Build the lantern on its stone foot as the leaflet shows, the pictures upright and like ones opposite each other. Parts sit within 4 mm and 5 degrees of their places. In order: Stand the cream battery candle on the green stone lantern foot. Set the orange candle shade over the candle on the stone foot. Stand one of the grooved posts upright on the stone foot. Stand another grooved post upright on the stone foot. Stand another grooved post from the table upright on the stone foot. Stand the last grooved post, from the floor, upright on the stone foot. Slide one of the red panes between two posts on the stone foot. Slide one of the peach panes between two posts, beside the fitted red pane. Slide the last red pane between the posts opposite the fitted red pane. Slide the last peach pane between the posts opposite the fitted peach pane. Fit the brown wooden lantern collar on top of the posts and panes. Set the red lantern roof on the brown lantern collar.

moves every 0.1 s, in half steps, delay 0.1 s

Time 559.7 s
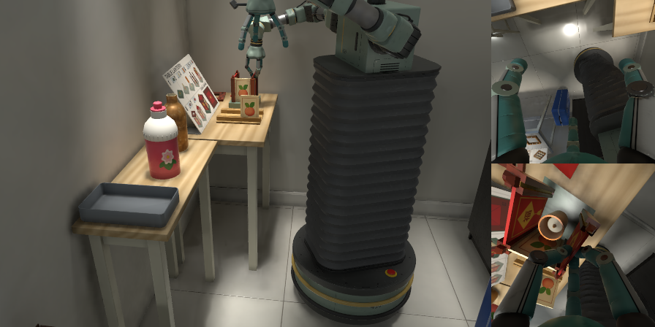C527 R514640779494600501598506481001t500490647i505505646m494505645e586563778 L515564599500600500481500598142t500582647i571459647m429459647e552518540

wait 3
Rt500511494i489492492m510493493
Rt500504498i496497498m504497498
R502494498t500499500i501500500m499500500
R502492498t500498500i502501500m498501500
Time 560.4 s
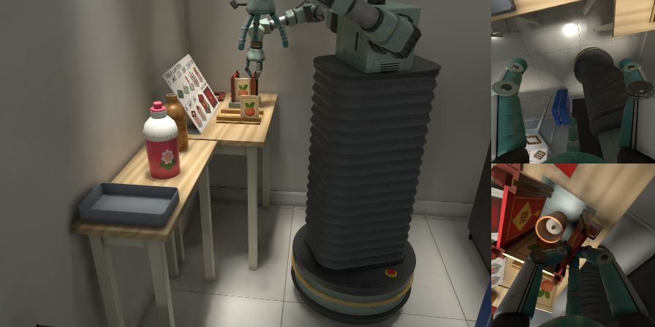C527 R514642779494600501598506481002t500490647i506506646m493506646e585563778 L515564599500600500481500598142t500582647i571459647m429459647e552518540

R502486498t500497500i503501500m497502500
R502476498t500497500i503502500m496502500
R504450498500504500500t500489499i512506500m488506500
R503426490498514500500m490504501
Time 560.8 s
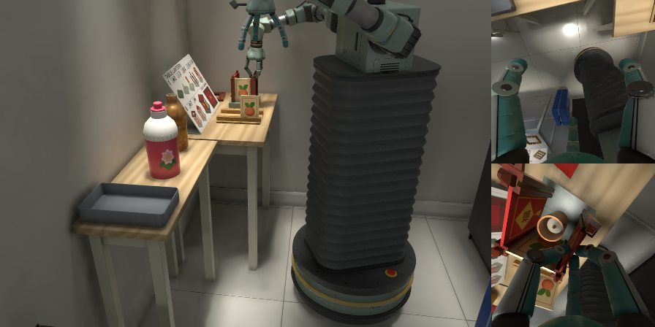C527 R514640779494600501598506481009t500486647i509507646m490508646e586563778 L515564599500600500481500598142t500582647i571459647m429459647e552518540

R497422454498542500500i509504500
R491438411498570498500t500498500i505501500
R485460373498590496500
R484476353498598496500
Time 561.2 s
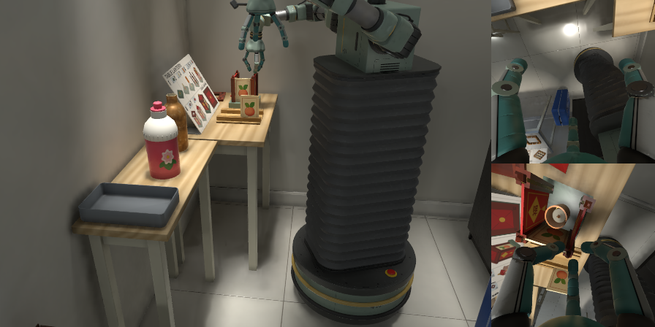C527 R513629771494600501590506457029t500477646i519512646m481511646e587562778 L515564599500600500481500598142t500582647i571459647m429459647e552518540

R483486343496602496500
R483490341496602498500m499500500
R483490341496604498500e404486469 Le498500504
R485492343496602498500
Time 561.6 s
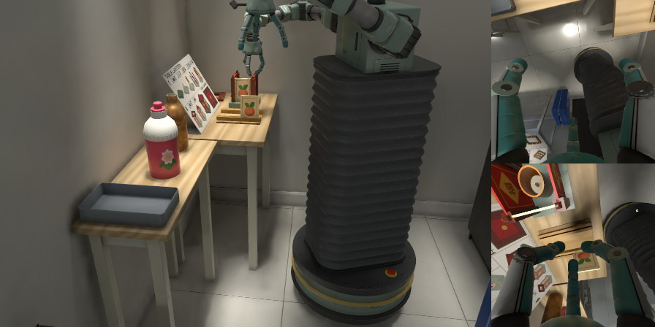C527 R509627745497600502553503415029t500477646i520511646m481511647e576561776 L515564599500600500481500598142t500582647i571459647m429459647e552518540

R484504355496600498500
R487522371496594498500
R493538409496572498500
R499546450496548498500
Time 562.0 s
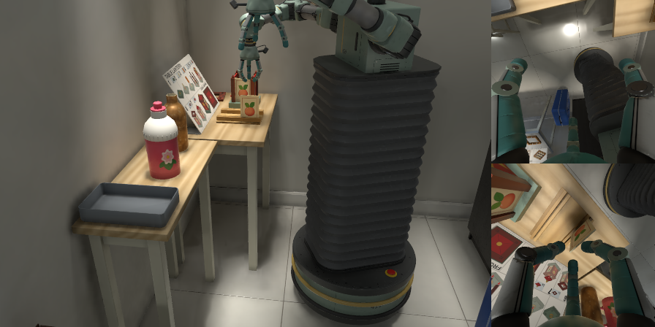C527 R506629722500600502500502400029t500477646i520511646m480511647e560559770 L515564598500600500481500598142t500582647i571459647m429459647e552518540

R503534482498526500500
R502518494
R502504498
hold
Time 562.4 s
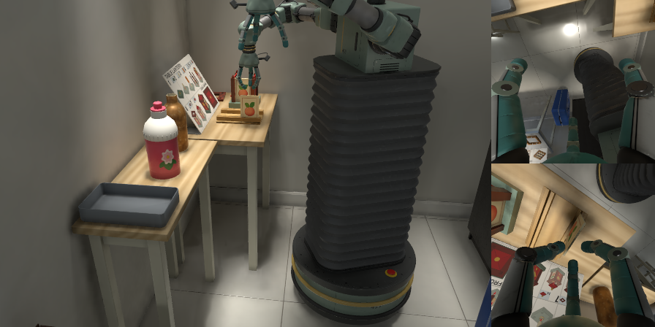C527 R506634718500600501484501401029t500477646i520511646m480511647e555561767 L515564599500600500481500598142t500582647i571459647m429459647e552518540

hold
hold
hold
hold
R504510498m501500500
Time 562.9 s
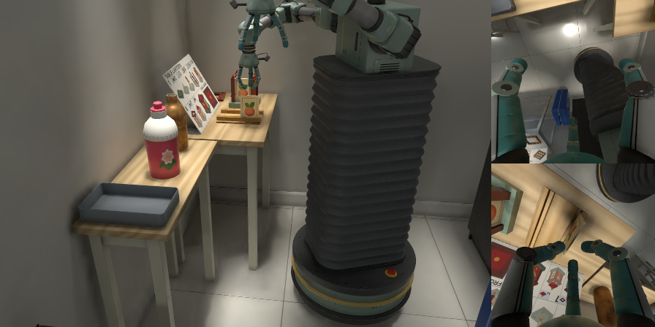C527 R506635718500600500484500401029t500477646i520511646m480511647e555561767 L515564599500600500481500598142t500582647i571459647m429459647e552518540

R502526496498500500500t500504499i495497498m505497498
R502548496t500500501i500501500m501500500
R502562496t500504499i495497498m506497498
R502560498t500499500i501501501m498501501
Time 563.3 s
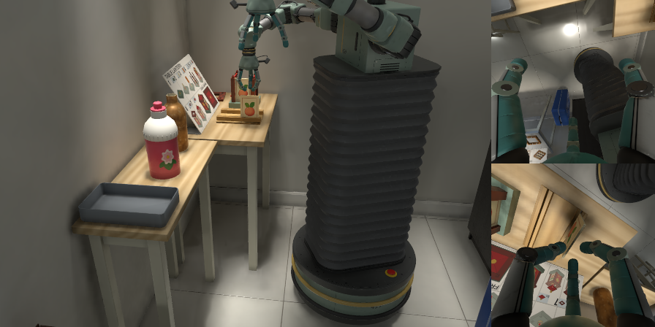C527 R506640718500600500484500401025t500479646i518511646m483510646e554564766 L515564599500600500481500598142t500582647i571459647m429459647e552518540

R502548498t500499500
R502528498
hold
hold
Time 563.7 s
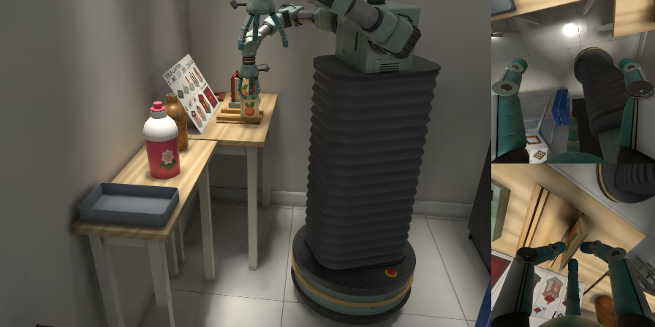C527 R506647718500600499484500401026t500478646i518511646m482510646e553566766 L515564599500600500481500598142t500582647i571459647m429459647e552518540

hold
hold
Rt500505500i496498500m504498500
hold
Rt500505500i496498500m504498500
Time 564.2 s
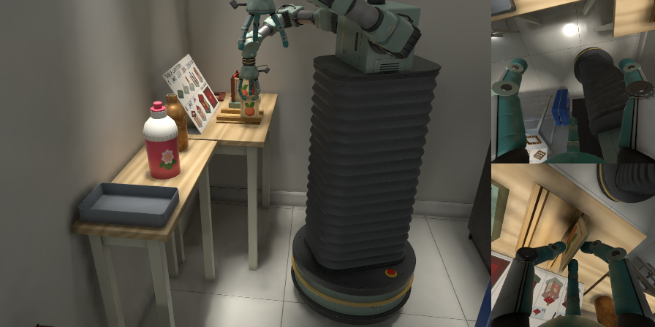C527 R506648718500600499484500401026t500479647i518511646m481511647e553566766 L515564599500600500481500598142t500582647i571459647m429459647e552518540

Rt500505500i496497500m505497500
Rt500505500i496497500
Rt500505500i496497500m505497500
Rt500505500i496498500m505497500
